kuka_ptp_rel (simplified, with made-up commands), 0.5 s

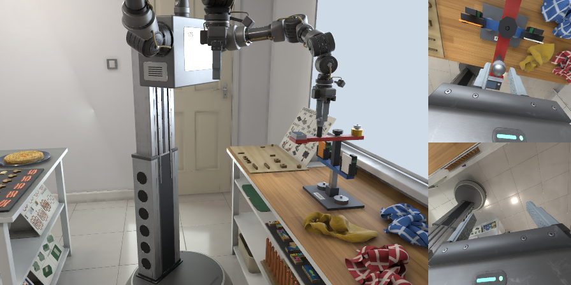R joints -28 138 28 110 -64 34 113, 460 -420 558, 0 0 -100, 48 -88 0, 110. L joints 100 10 -117 70 -70 18 11, 619 150 356, 0 0 -100, 65 -76 0, 39. Torso joints 929. Base. Camera 955 -1287 629, -48 84 -26, 86 50 0

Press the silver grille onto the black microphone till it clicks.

R: PTP_REL {A1 0.07, A2 -0.07, A3 -0.07, A4 -0.03, A5 -0.04, A6 0.02, A7 -0.13}
L: PTP_REL {A1 6.02, A2 -0.40, A3 2.18, A4 14.04, A5 -0.13, A6 0.21, A7 13.38}
L: GRIP(74.8)
